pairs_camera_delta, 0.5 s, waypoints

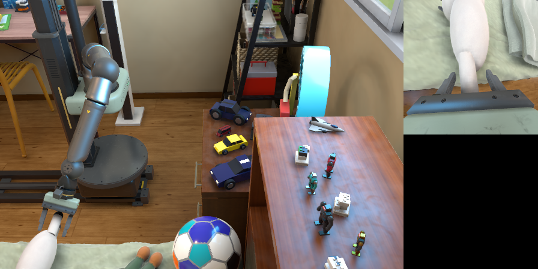R -516 330 1266, -30 95 -2, -94 -30 -17, 71. Camera 1065, -3 -80 -60

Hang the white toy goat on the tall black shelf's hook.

position x=+0 y=+1 z=+0 rotation rx=-0.1 ry=+0.0 rz=+0.0 grip=-40
